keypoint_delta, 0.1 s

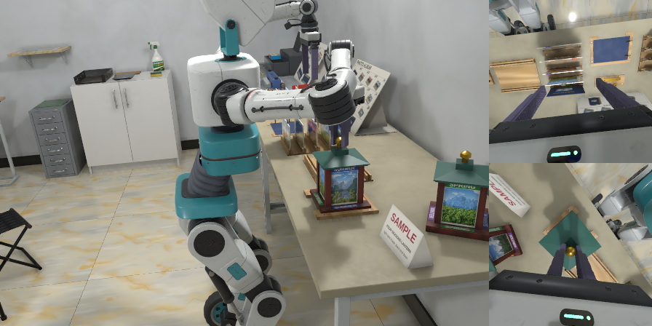R 248 436 1199, 0 100 0, -71 0 70, 25. L 243 342 1770, 0 100 0, -13 0 99, 128. Base. Camera 634, -3 37 93, 100 7 0

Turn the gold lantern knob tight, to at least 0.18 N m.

R500500500479500515520500486 L500500500 B500500500
